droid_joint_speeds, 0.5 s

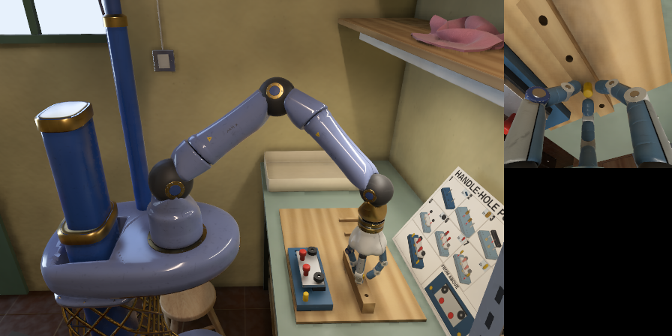R joints -19 51 -46 96 44 53 17, 544 -112 70, 0 0 -100, 47 -88 0, 23, tips 0 -20 146, 17 10 147, -17 10 146. Torso joints 519. Base. Camera 229 -823 744, 4 89 -45, 100 -5 -1

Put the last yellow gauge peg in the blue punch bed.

[0.01, 0.01, 0.01, 0.00, 0.01, -0.01, 0.00, 0.90, 0.000, 0.008, 0.000, -0.008, -0.006, 0.000, 0.008, -0.004, 0.000, 0.000, 0.000, 0.000, 0.000]
